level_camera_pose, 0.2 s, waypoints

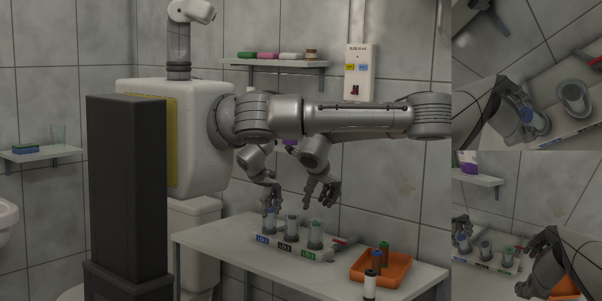R 268 461 1596, -21 92 32, 78 -3 62, 57, tips 13 14 134, 25 87 135, 6 87 135, -11 88 131. L 159 571 1853, -1 100 0, -60 0 -80, 43, tips 14 -21 134, 25 -80 136, 6 -81 136, -11 -75 131. Base. Camera 1458, 0 19 98, 100 -1 0
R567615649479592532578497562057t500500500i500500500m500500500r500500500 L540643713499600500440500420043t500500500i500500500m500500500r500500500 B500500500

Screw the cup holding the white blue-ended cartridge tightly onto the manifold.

R567615649479592531578497562058t500501500i500499500 L540643714500600500409499459029t501479495i499512498m500506499
